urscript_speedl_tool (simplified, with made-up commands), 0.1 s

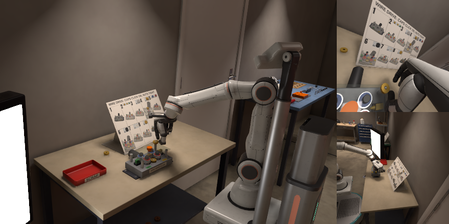R -5 705 1482, -1 100 2, -30 -2 96, 17, tips 24 39 155, 24 93 156, 9 62 105, -14 58 94, -30 55 84. Base. Camera 794, 2 34 94, 100 -6 0

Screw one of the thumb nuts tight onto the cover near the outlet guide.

speedl(in_tool([0.061, -0.046, -0.007, 0.00, 0.00, 0.00]), a=5)
rq_move(221)
set_thumb([0.000, 0.000, 0.000])
set_index([0.000, 0.000, 0.000])
set_middle([0.000, 0.000, 0.000])
set_ring([0.000, 0.000, 0.000])
set_little([0.000, 0.000, 0.000])
set_base([0.000, 0.000, 0.00])
